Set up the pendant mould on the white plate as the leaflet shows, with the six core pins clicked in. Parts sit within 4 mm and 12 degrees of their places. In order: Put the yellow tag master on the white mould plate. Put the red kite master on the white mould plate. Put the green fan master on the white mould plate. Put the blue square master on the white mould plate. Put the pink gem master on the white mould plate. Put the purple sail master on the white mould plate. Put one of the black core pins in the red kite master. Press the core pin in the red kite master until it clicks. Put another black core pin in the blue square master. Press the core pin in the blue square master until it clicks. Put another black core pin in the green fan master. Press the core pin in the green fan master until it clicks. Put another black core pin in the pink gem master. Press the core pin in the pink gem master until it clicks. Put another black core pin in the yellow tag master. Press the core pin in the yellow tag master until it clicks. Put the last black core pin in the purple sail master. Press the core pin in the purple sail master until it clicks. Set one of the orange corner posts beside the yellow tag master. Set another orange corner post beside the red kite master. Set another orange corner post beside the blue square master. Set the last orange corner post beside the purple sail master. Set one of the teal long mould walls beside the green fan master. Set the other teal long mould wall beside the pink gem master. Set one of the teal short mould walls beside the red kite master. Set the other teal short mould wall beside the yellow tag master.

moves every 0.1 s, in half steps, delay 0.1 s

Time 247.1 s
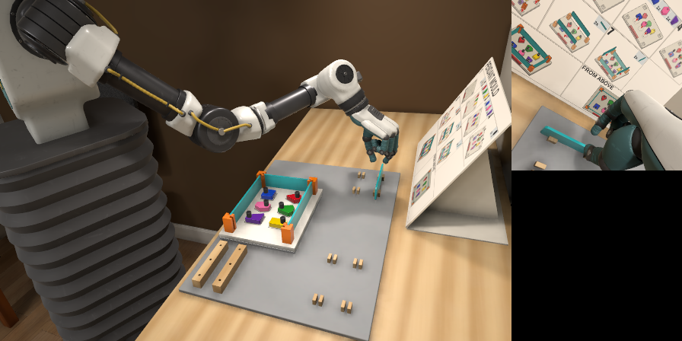C529 R559617459499600500588501452005t515533625i516562625m507544574r490540566l479540559e461579442

hold
hold
hold
hold
R496524499
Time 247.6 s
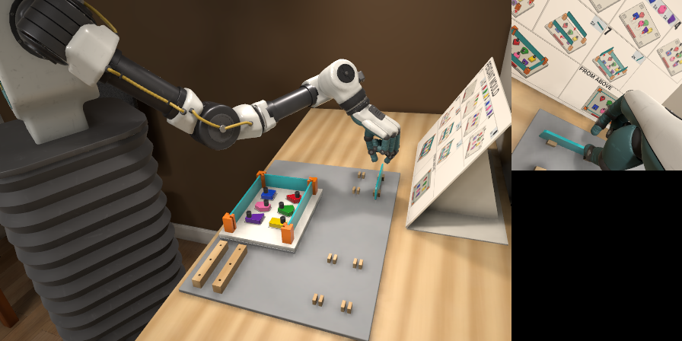C529 R559617459500600499587500450005t515533625i516562625m507544574r490540566l479540559e462578444

R495550497501498497500
R493562498
R496548499
R496526501500500500500
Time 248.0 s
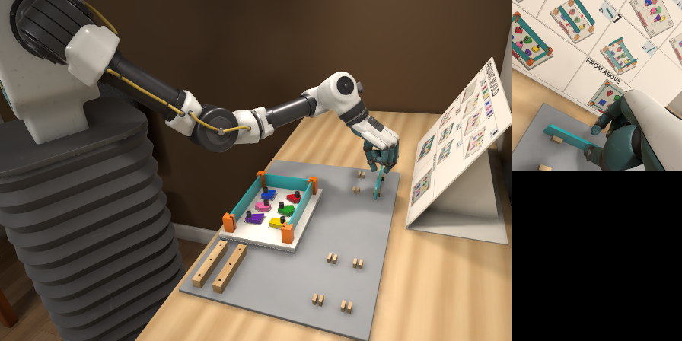C529 R559625459500600500587500451005t515533625i516562625m507544574r490540566l479540559e461580443

hold
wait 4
R497496499
R497496497
hold
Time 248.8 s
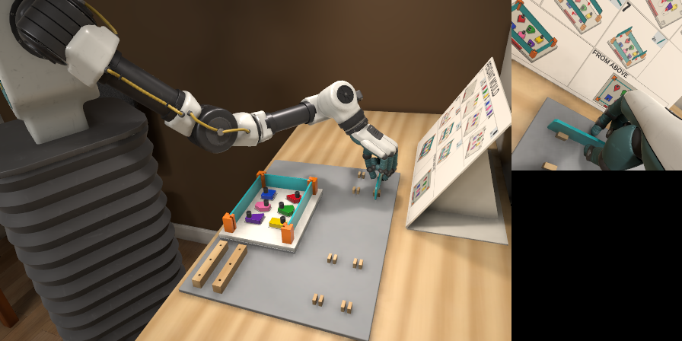C529 R559629459500600500587500451005t515533625i516562625m507544574r490540566l479540559e461580443

R496494499
hold
hold
Rt500506500i500496501
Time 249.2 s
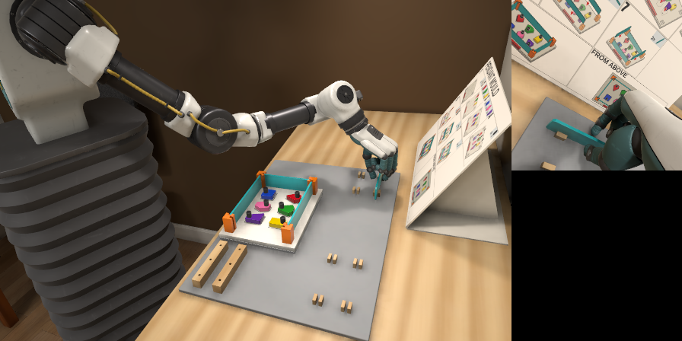C529 R558629459500600500587500451005t515533625i516562625m507544574r490540566l479540559e460580443

hold
Rt500506500i500495500
Rt500506499i501492499
R498492501
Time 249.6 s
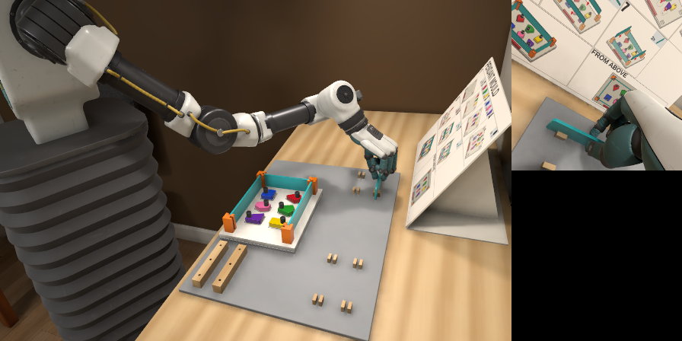C529 R558629459500600500587500451000t515539625i516557626m507544574r490540566l479540559e460580443

R498466501t501505498i501493498
R496436499500498500500t502510496i502490496m500500497r500500497l500500498
R485408499500488500500t502514495i503487495
R470402498500474500500i502488495m500500497r500500497l501500497
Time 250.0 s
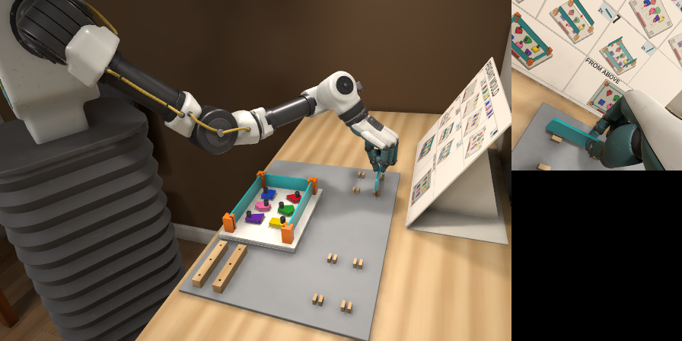C529 R558621459500600500588500452000t515540624i516554626m507544573r490540564l478540558e461580443

R446430497500454500500m500500497r500500497
R427468497500436500500m500500497l501501498
R412494496500422500500m500500497r500500497l500500498
R406498496500412500500
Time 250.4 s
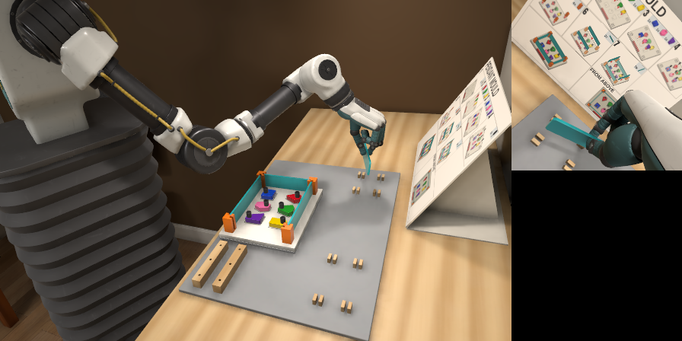C529 R548610458501600500599499484000t515541624i516554625m507544569r490540561l479540555e455587433

R401500495500408500500i502487495m500500497r500500497l500500498
R399500496501406502500
R399500496501406502500m500500497r499501498l500501498
R402500497501408502500
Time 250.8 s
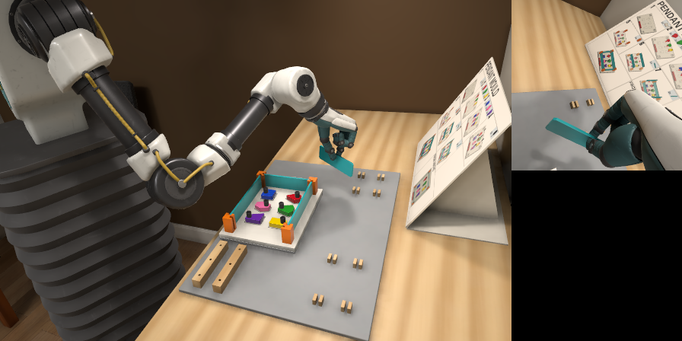C529 R529611457501600499590499544000t515541624i516554625m507544566r491540558l479540553e445592409

R404500498501412502500m500501498r500501499l500501498
R413500500501418504500
R428500499503434503500m500501498r500501499l500501499
R447498499503450501500
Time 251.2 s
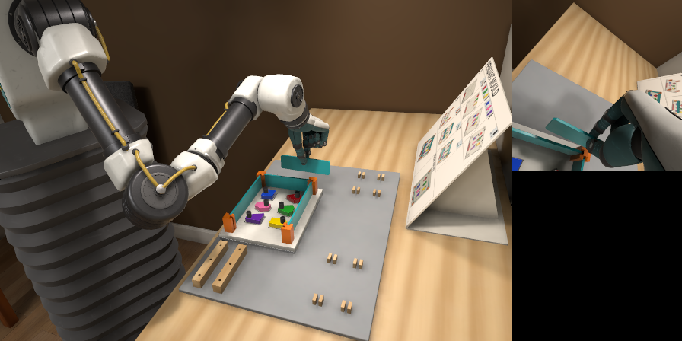C529 R511611456501600499550500587000t515541624i516554625m507545564r490541557l478541551e443584384

R466498501503468501500
R486498503501486502500
hold
hold
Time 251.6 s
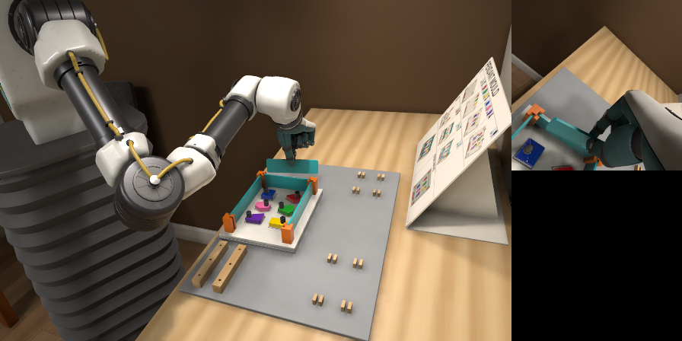C529 R505611456501600500533500594000t515541624i516554625m507545562r490542556l478542551e445576375

hold
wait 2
R501498502
R501500504
hold
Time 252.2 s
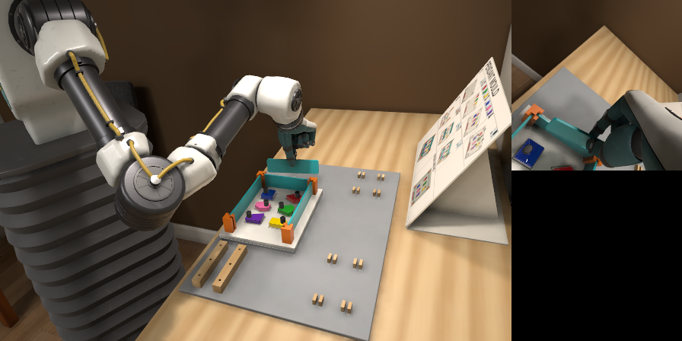C529 R505611456500600500533500594000t515541624i516554625m507545562r490542556l478542551e445576376

hold
hold
B499500499
B491498492
B477496480
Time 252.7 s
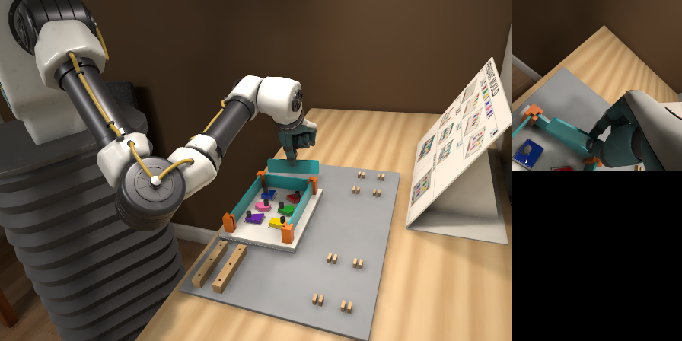C529 R505611456500600500533500594000t515541624i516554625m507545562r490542556l478542551e444577376

B462494468
B453493460
B451493458
B456494462
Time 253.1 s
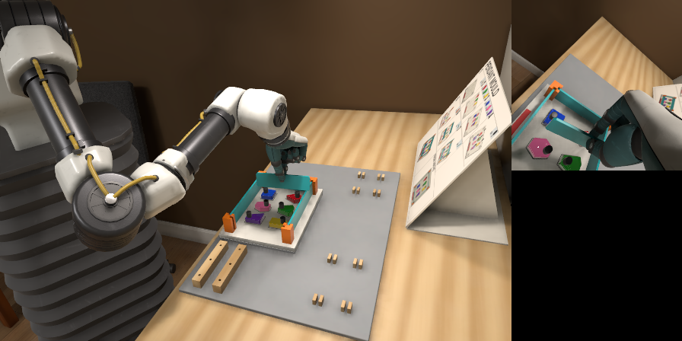C529 R495612436500600500541500591000t515541624i516554625m507545562r490542556l478542551e428575359

B466495471
B483497484
hold
hold
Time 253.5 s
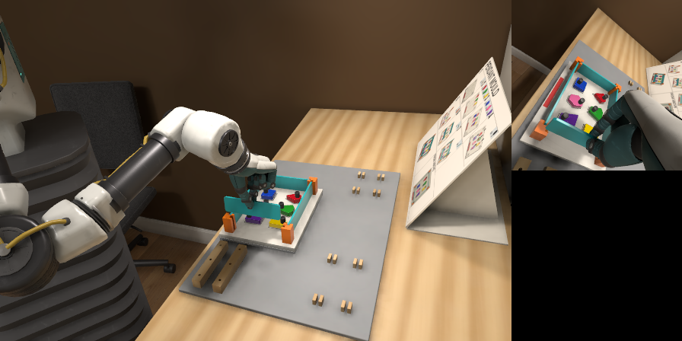C529 R480611414501600501549499587000t515541624i516554625m507545562r490542556l478542551e409578348

hold
hold
hold
hold
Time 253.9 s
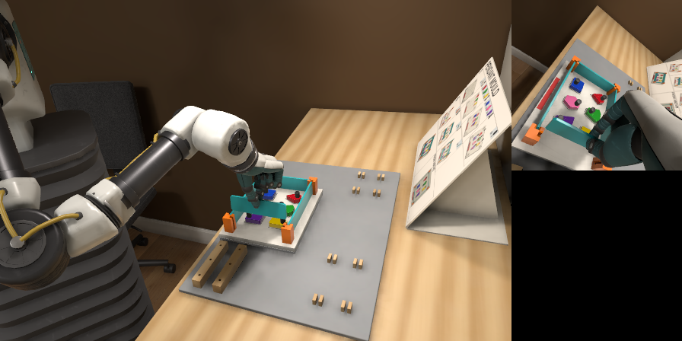C529 R484612416500600500549500587000t515541624i516554625m507545562r490542556l478542551e409577347

hold
hold
hold
hold
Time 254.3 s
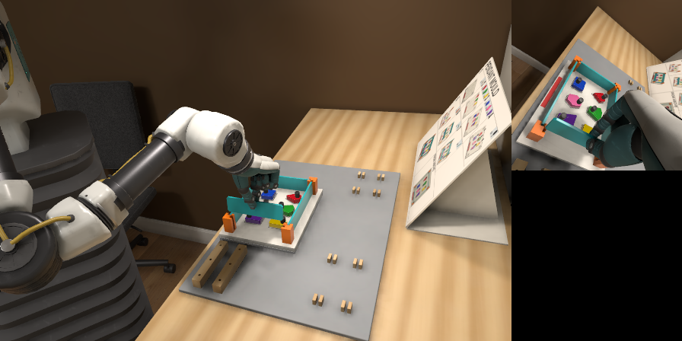C529 R482611415500600500549500587000t515541624i516554625m507545562r490542556l478542551e409577347

hold
R499506503
R501512502
R501510504
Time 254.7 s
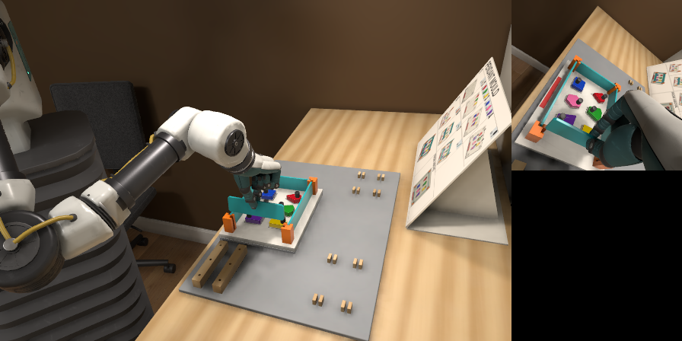C529 R483612416500600500549500587000t515541624i516554625m507545562r490542556l478542551e409577347

hold
hold
R499498503
hold
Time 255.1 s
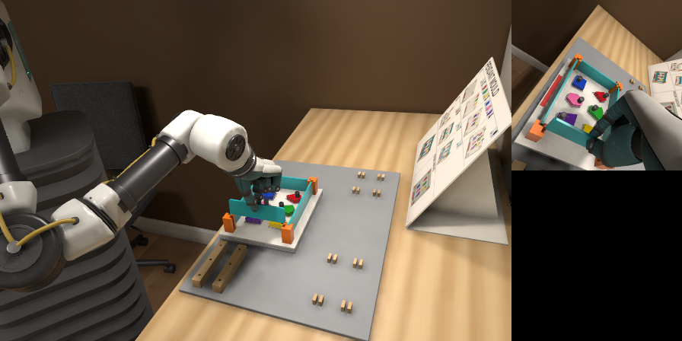C529 R483614416500600500549500587000t515541624i516554625m507545562r490542556l478542551e408579349

hold
hold
R498498501
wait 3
R497498499507498496500
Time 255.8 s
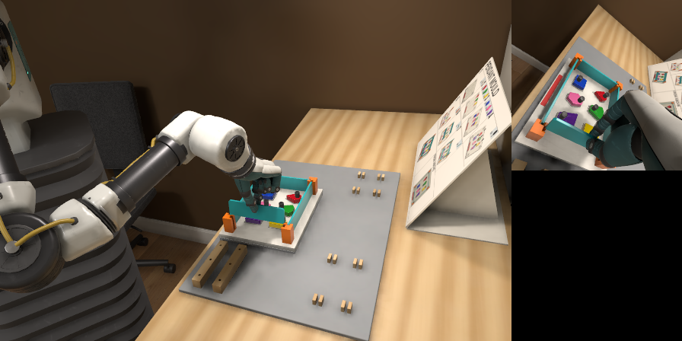C529 R483614415500600500549500587000t515541624i516554625m507545562r490542556l478542551e408579348

R494500496515498493500
R494500496513500494500
R497502499
R499502503
